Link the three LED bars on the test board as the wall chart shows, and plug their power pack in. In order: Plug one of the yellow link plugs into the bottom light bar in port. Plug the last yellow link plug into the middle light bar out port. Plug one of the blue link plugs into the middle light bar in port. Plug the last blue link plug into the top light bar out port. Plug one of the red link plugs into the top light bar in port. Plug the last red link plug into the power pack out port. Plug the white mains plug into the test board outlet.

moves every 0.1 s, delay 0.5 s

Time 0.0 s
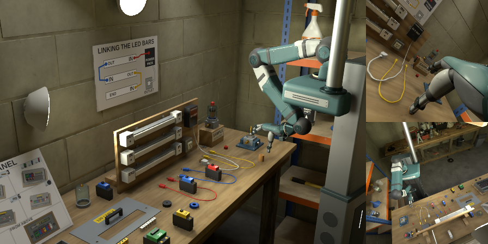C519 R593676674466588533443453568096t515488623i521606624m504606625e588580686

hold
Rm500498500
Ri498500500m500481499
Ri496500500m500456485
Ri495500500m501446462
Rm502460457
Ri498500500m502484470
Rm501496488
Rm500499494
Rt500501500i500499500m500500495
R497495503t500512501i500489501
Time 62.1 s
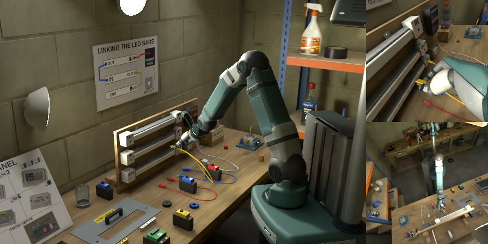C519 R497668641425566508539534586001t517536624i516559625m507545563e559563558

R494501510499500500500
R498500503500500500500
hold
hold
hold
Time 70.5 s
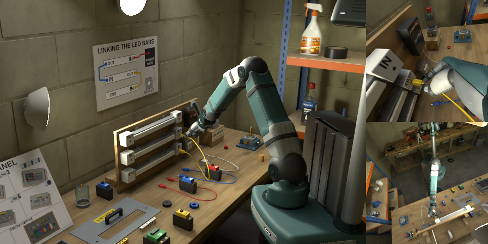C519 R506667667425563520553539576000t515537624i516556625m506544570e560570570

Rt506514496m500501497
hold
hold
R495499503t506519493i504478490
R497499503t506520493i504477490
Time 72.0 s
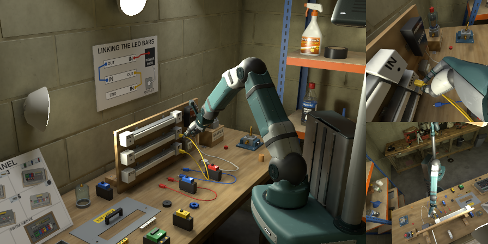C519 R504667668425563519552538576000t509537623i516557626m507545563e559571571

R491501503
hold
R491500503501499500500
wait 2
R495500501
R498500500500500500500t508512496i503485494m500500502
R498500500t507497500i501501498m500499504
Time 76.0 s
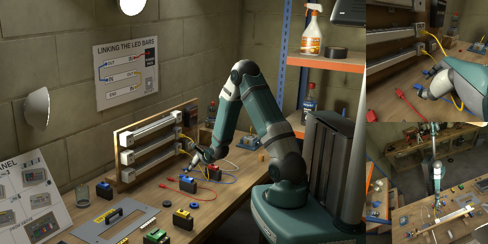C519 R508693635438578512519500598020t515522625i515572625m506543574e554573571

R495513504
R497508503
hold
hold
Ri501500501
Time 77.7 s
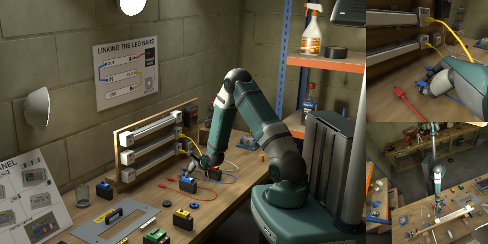C519 R504702639438577511518500598007t516531624i516562626m506543574e549581577

Rt501518493i503484493m501500497
Rt501519493i503482493m500500497
Rm500500497
Rm500500497
hold
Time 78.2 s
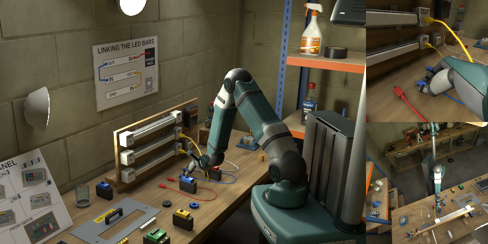C519 R504702639438577511518500598003t516533625i516557626m506543573e549581577

R500499499t501518494m500500497
R498492495500499499500
R495482491500498500500t501516495i503484494m500500497
R494471486501498501500t501510497i502489496m500500497
R494465482501498503500t500509498i501491497m500501498
R496462478502499505500i501491497m500501498
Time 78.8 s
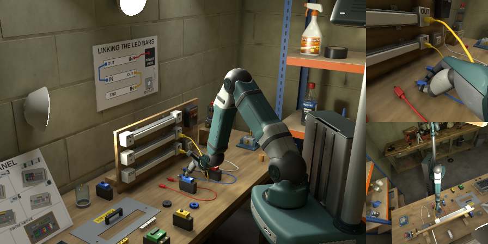C519 R503702639438577511518500598001t516534624i516557626m507544568e549581577

R498461476503500507500
R502461476502501507500t502511497i502490497
R506461477500501505500t502513496i502488496
R513462480496503502500t502514495i502486495
R521463484492505500500t502515495i503484494
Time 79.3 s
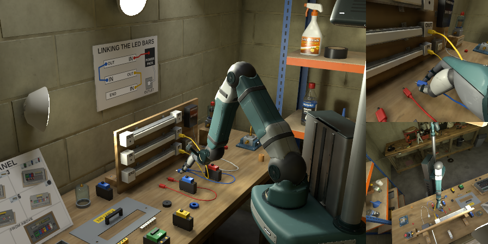C519 R502692633436576510515499599003t515533625i516557626m507544564e552573570

R528466488489506497500t502517494i503483493
R532469492487507495500t502518494i503481493
R534470498487509495500
R535469503489510496500
R535469508492510497500
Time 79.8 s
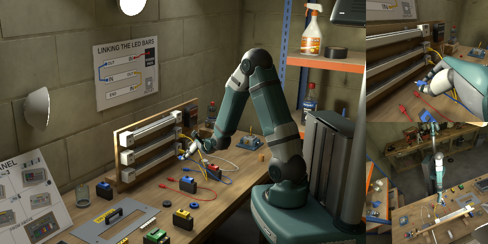C519 R504671622430570512517500598002t515534625i516557626m507545563e562559552

R535469511494510498500
R534469514496511500500
R533470517498511501500
R532469519500511502500
R530469520501511502500
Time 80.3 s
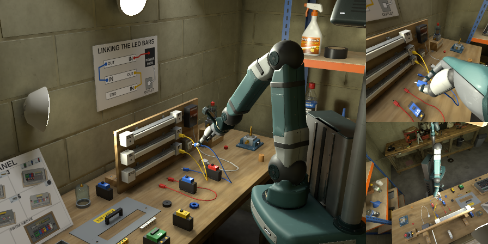C519 R521654618435576507532518593002t515534624i516557626m507545562e578551529

R528467520503510503500
R526467521505509503500
R523466522506509503500t502513496i502487495
R521466523507508504500t502509498i502491497
R518465523508507504500
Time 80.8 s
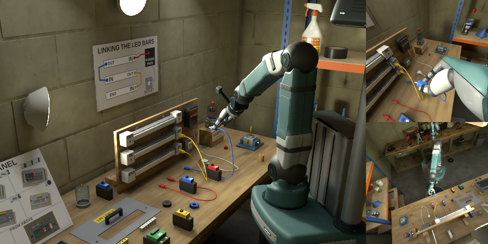C519 R537638625437576515549524584002t515534624i516557626m507545562e583550518

R515464523509506504500
R511462521509505504500
R509460519508504504500
R506460516506503503500
R503460513505502503500
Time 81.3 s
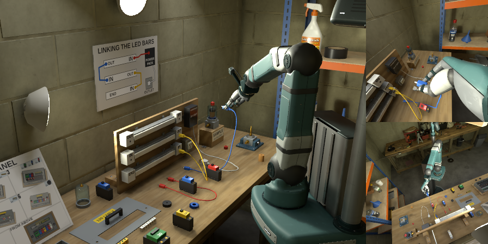C519 R550620637436570532561521576003t516533625i516557626m507545562e584550514

R500462511503502503500
R498464508502501502500
R497471506502500501500t502510497i501490496
R497479504i501491497
R498488502
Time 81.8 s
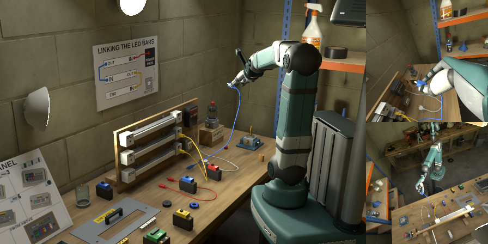C519 R555599648435560547567515573003t516533625i517557626m507545562e583550514

hold
Rt501509498i501490497
hold
hold
hold
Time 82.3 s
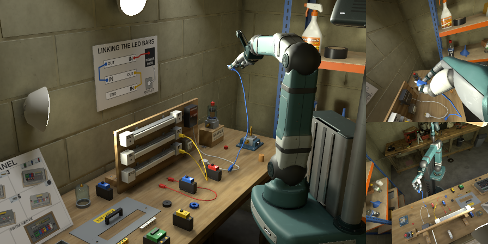C519 R554582652434556550567514573003t516534625i516558626m507545562e583550516

hold
hold
hold
hold
hold
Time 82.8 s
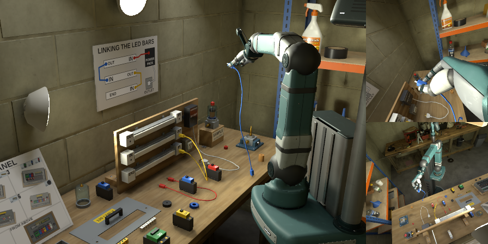C519 R554581652434556550567514573003t516534625i516558626m507545562e583550516

hold
R508493499499502500500
R516485499498504500500
R523477500498505500500
R527475501497506500500
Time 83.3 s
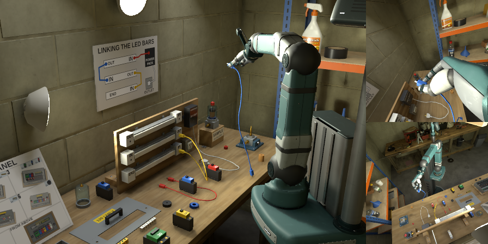C519 R554581652434556550567514573003t516534625i516558626m507545562e583550516

R529477503496506500500
R524481503495505499500
R498490496493499499500
R471499486490493499500
R456502479490490499500
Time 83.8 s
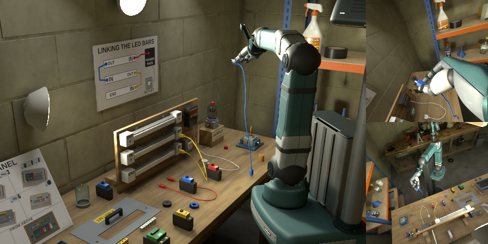C519 R560575652436557552570515570003t516534625i516558626m507545562e583550515

R454500476490489499500t501511497i502488496
R453497471491488499500t501513496i502486495
R452495467492488499500t501514495i503485494
R450492462495487499500t501516495i503483494
R448490458497485499500t502518494i503482493
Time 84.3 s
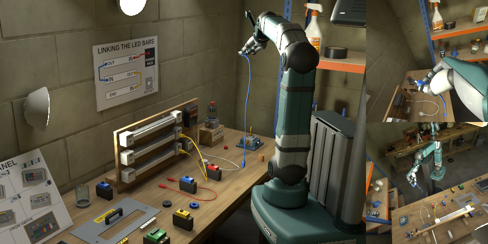C519 R562568650438564546572522566003t516534625i516558626m507545562e583550518

R446488455498484499500i503481493
R443487455499483500500
R440487454500482501500
R439488453501481501500
R439490453501481501500
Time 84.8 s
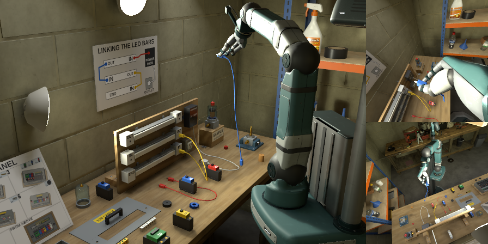C519 R539567634433570523558531576002t516534625i516557626m507545562e584550516

R439493454501481502500
R443497455501483502500
R447499454502484503500
R453501454502485504500
R457504455503485504500
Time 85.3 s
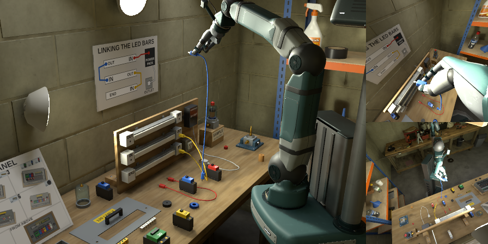C519 R511561610429571501533531589002t516534625i518557626m507545562e587550514

R460507455503486505500t503518493i501481492
R461510454503486506500
R459513450503486507500
R455515446503485508500
R448515440504483510500
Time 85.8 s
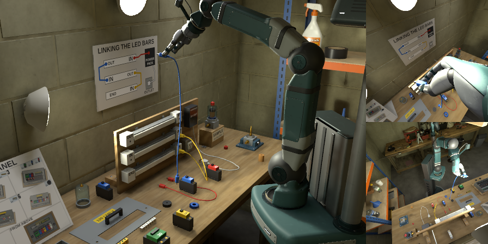C519 R484559588430569482504529596002t516534625i518557626m507545562e587550517

R441513433504482512500
R435511427504482516500
R433509424503482519500
R436506425503484521500
R442503430502486521500
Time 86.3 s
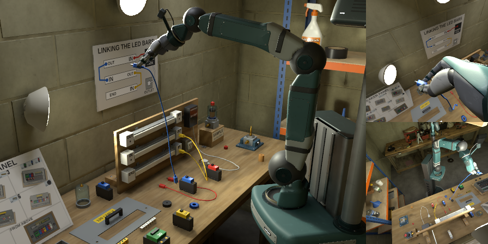C519 R463564564429563468477522595002t517534624i516557626m507545562e588550518

R453502441501489518500
R464501452500491515500
R477500464499494510500
R486501474499496506500
R492505482499497503500t502516495i503485494
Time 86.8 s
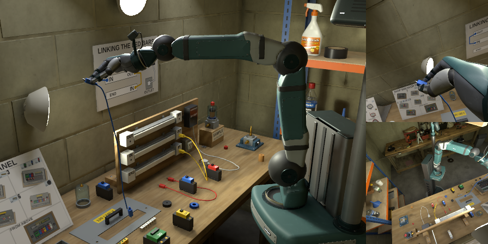C519 R431569528427547450445504583002t517534624i516557626m507545562e574550521

R495512487500498501500t501510497i502490496
R503525498499500499500t501509498i501491497
R511535510498502498500
R517535519497504497500
R519530523497504495500
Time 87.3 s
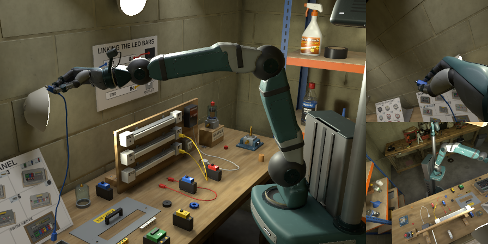C519 R413569504427531439434490574002t517534624i516557626m507545562e559553519

R520528526496505494500t501511497i502489496
R522528528495506494500t501513496i502487495
R523528531495507493500t501514495i502485494
R524529532494508493500t502516495i503484494
R525530534494508493500t501518494i503482493
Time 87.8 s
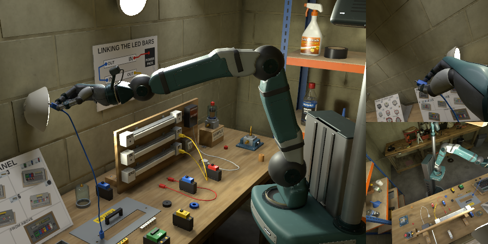C519 R416582506426530439435494576003t517533625i516558626m507545562e561553520

R526531536494509492500
R525532539493510491500
R525533541491512491500
R524533543491513491500
R523533545490514491500
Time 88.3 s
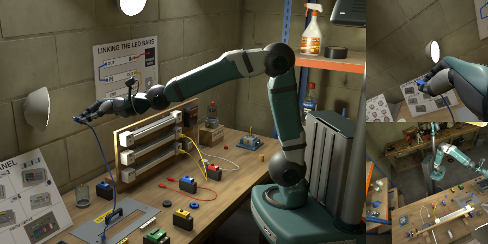C519 R428598521423533445444508583002t517534625i516557626m507545562e568551521

R522532547489515490500
R521532548489516490500
R520533548489516490500
R521534548488517490500
R521534547488517491500
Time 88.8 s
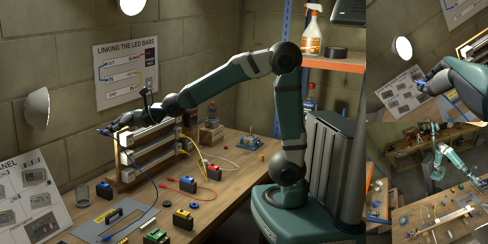C519 R441615542419538456464527589002t517534625i516557626m507545562e573551522

R522536545488517491500
R523539540488517492500
R523541536488516492500
R522542533489515492500
R517541530490513493500
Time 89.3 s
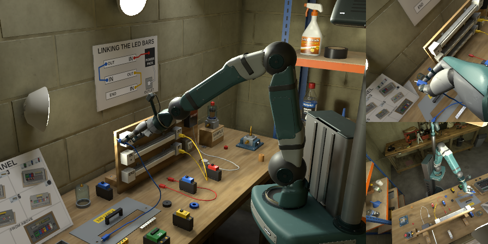C519 R452632566415544471496550587002t517534625i516557626m507545562e569551526

R505535528493510495500
R492527526495507497500
R487517521t501516495i503484494
R487509515t500510497i502489496
R492503508500500500500t500509497i501491497
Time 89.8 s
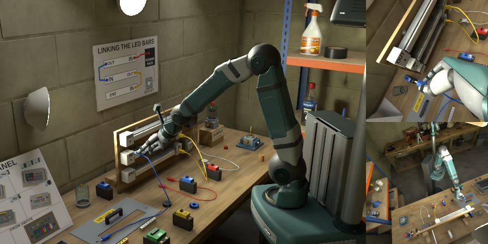C519 R463653586416552485528565570002t517534625i516557626m507545562e560554534

hold
hold
hold
hold
hold
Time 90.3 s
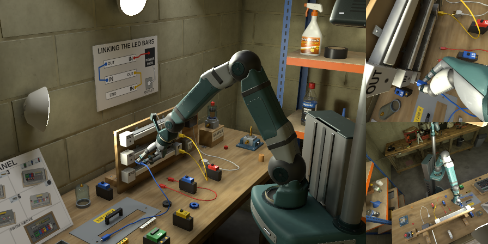C519 R460666597418556490539569561002t517534625i516557626m507545562e548561544

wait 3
R499500501500499499500
hold
R498500502500499499500
R498500502500498498500
R498500502
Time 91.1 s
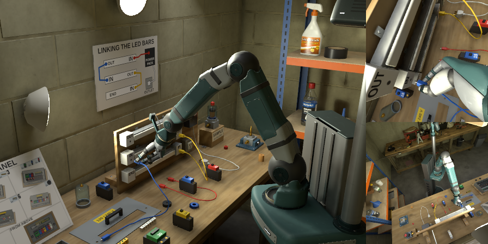C519 R460667598418556490539569561003t516533624i516557626m507545562e548561544

R498500502500498499500
R498500502500498499500
R498500502500498499500
R496500503500499499500
R494499504
